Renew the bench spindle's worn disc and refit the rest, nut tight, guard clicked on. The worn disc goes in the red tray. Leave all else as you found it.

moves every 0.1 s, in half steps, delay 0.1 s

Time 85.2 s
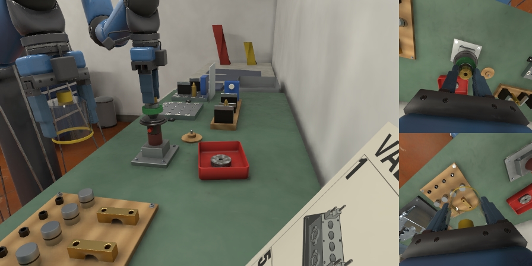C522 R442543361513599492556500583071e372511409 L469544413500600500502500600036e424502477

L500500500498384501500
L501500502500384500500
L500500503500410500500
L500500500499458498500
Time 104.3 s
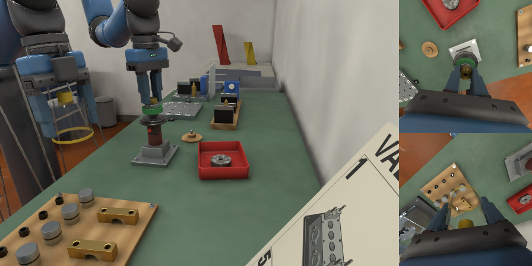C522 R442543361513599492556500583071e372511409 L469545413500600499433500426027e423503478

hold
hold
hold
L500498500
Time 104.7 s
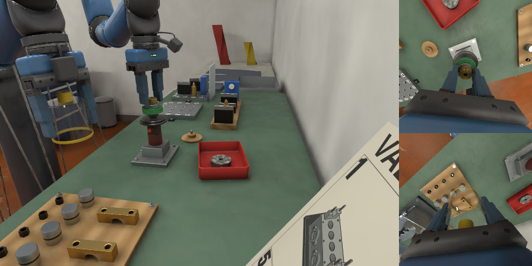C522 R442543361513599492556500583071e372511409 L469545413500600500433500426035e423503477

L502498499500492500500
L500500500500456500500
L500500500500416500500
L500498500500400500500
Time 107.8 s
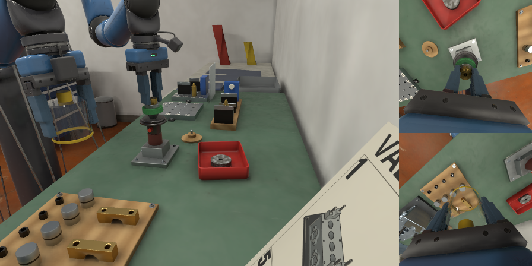C522 R442543361513599492556500583071e372511409 L469545413500600500433500426027e424502477

L498500501500502500519
hold
hold
hold
hold
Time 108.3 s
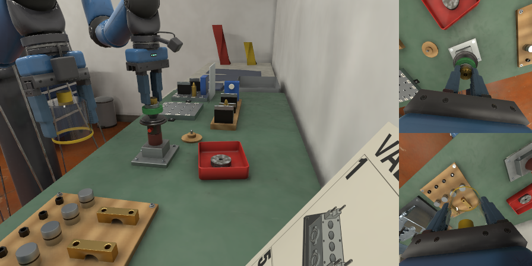C522 R442543361513599492556500583071e372511409 L469545413500600500433500426031e423503477

L500498500
R502496503 L500496500
R508486517500494500500 L500480500
R516474533500486500500 L502466503500498500500
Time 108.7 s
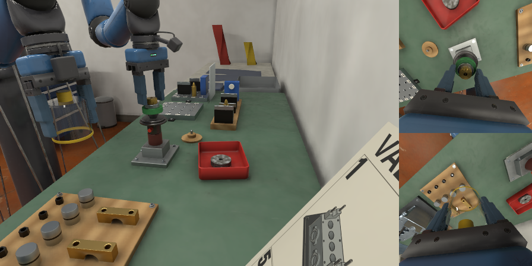C522 R442542361513599492556500583071e372511409 L469545413500600500433500426046e423503477

R528474552500478500500 L513470523500494500500
R536482566500470500500 L524480544500488500500
R541488572500468500500 L537488567500482500500
R540492575500468500500 L546492586499478498500
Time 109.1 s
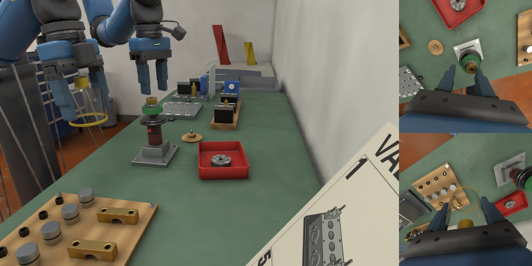C522 R448538372514599493542500591071e373511407 L471539418500600500436500423046e424503479

R540496575502468499500 L551496592498474497500
R542496577502468499500 L552498594498472497500
R543498581502468499500 L551500592499472498500
R544500582501468502500 L548504592502474499500
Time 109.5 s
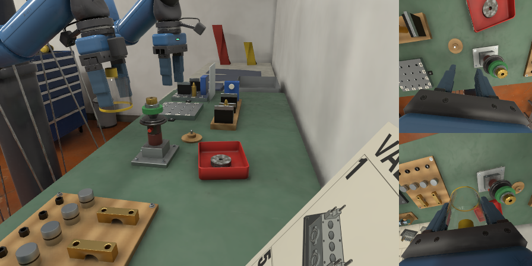C522 R457536389515599496519501598071e376511404 L483538438502600498452499412046e425506489

R545500581501470502500 L550506593503472500500
R544500580502472499500 L549512589501472502500
R537500567502478499500 L538520572502478503500
R526498550502484499500 L525524549504486505500
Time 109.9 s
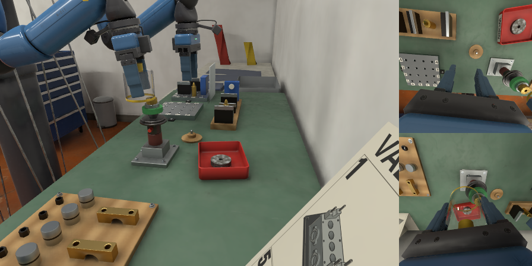C522 R467536407515599500496501600071e385511403 L494539458502600498472499404046e426507495

R512498526 L511516524
L502504506502498499500
hold
hold
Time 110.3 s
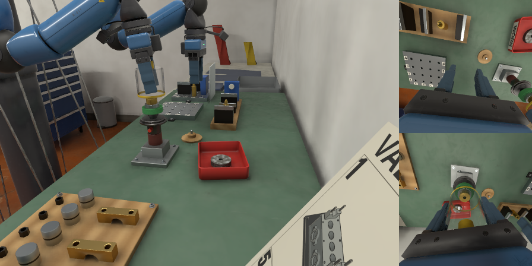C522 R470536414515599501489500599071e389511404 L497543465500600500479500402046e428506497

hold
R501500502
R502500503
hold
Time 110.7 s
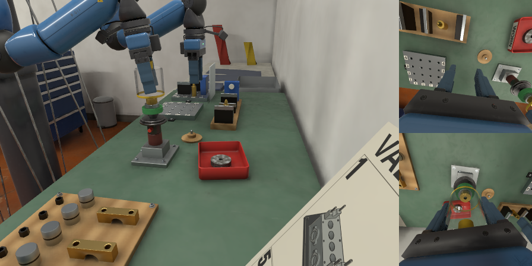C522 R470536413515599502489500599071e388511404 L497543465500600500479500402046e427506497

hold
R500498500
hold
R500500500
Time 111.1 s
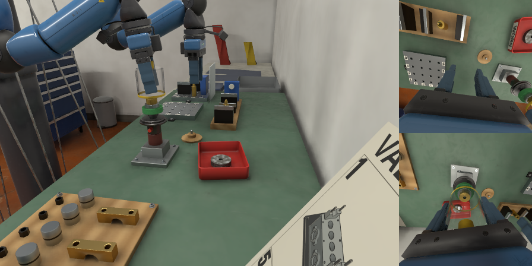C522 R470536414515599502489500599071e389511404 L497543465500600500479500402046e427506497

R500514500
R499540498498498501500
R499558498
R497564500
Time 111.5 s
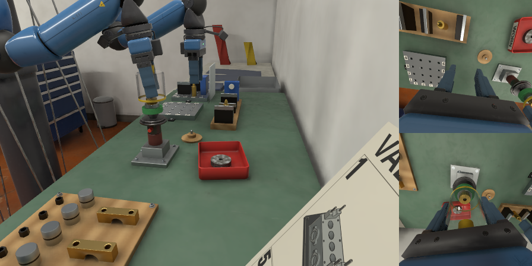C522 R470541414515599501489500599071e387511404 L497543465500600500479500402046e427506497

R497552500
R500530500502500499500
R500516500
R498514501
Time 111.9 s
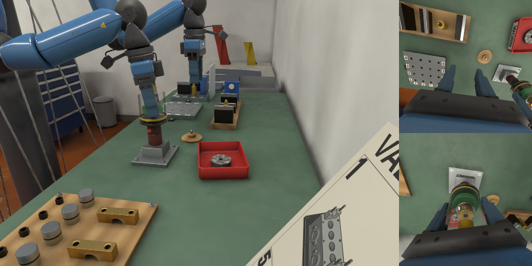C522 R470552413515599502488500599071e384511404 L497543465500600500479500402046e427506497

R500512500
hold
hold
R502502499
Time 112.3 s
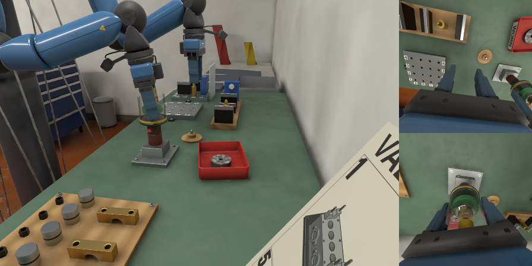C522 R470553414515599502488500599071e384511404 L497542465500600500479500402046e427506497

R502498499
hold
hold
hold
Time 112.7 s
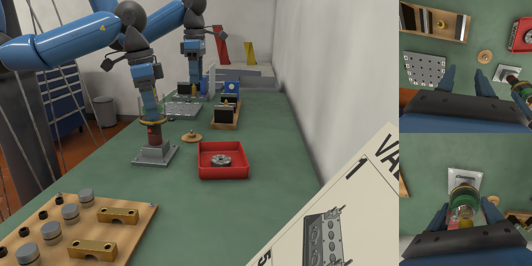C522 R470553414515599502488500599071e384511404 L497543465500600500479500402046e427506497

R502498499500500500523
hold
hold
hold
R500498500
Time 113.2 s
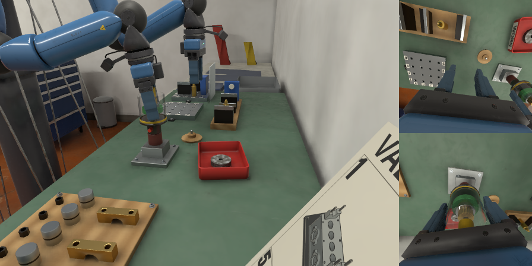C522 R470553413515599502488500599088e384511404 L497543465500600500479500402046e427506497

hold
R498486501
R498464501
R500448500
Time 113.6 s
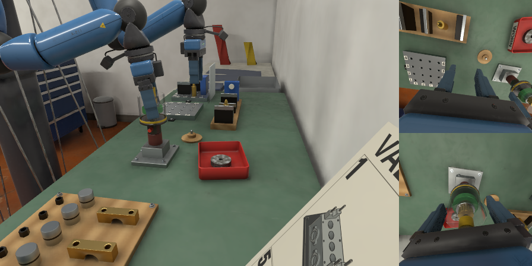C522 R470550413515599502488500599094e384511404 L497543465500600500479500402046e427506497

R500440500
R500438500
R500442500
R495452491499504498500
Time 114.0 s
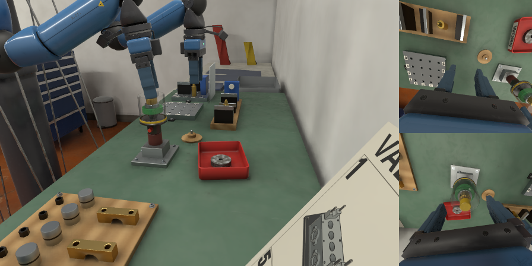C522 R470537413515599502488500599094e388511404 L497543465500600500479500402046e427506497

R488468474499508496500
R475484451501516494500
R462490428501524494500
R454494414500528497500
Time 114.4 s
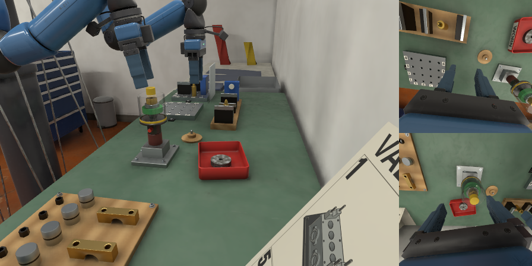C522 R466531406519598500498500600094e386511404 L497543465500600500479500402046e427506497

R453498413500532500500
R454502414500534503500
R456506418498532504500
R463510433498528504500
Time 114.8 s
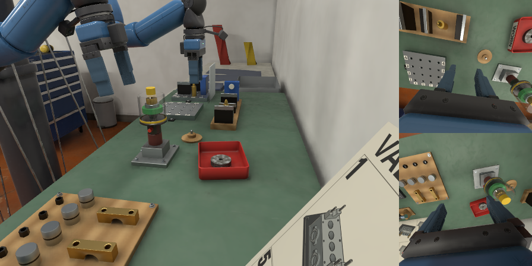C522 R456531386518598497522499598094e377511404 L497542465500600500479500402046e427506497

R472512451499522506500
R482512471499514506500
R493506488
hold
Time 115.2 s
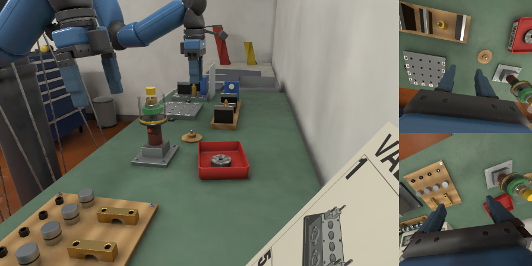C522 R450533377514599495535500594094e375511405 L497543465500600500479500402046e427506497

R500500500500500500500
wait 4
R499498498
hold
hold
hold
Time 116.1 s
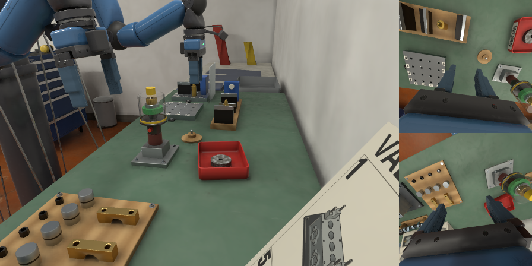C522 R450533377514599494535500594094e375511405 L497543465500600500479500402046e427506497

hold
hold
hold
hold
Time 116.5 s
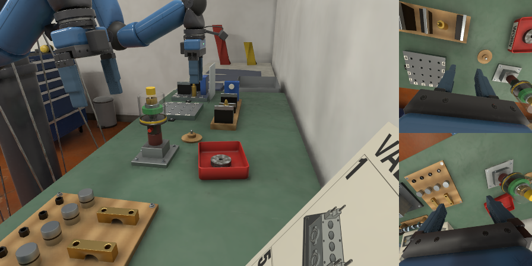C522 R450533377514599494535500594094e375511405 L497543465500600500479500402046e427506497

hold
hold
hold
hold
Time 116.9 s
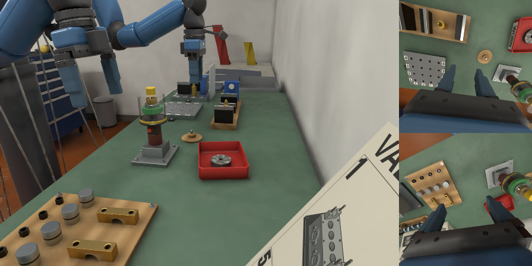C522 R450533377514599494535500594094e375511405 L497543465500600500479500402046e427506497

done
